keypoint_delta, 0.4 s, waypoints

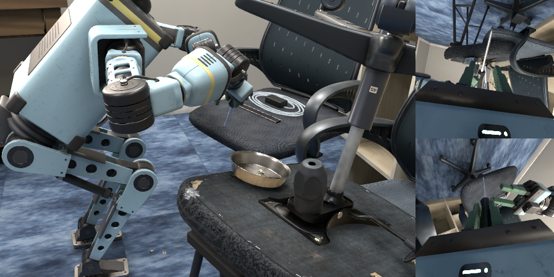R 80 493 1247, 8 73 67, -72 -42 55, 22. L 59 524 1328, 29 50 -82, 94 0 34, 40. Camera 1227, 1 44 90, 100 -1 0

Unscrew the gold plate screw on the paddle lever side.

R500500500484491511516509488 L517528455
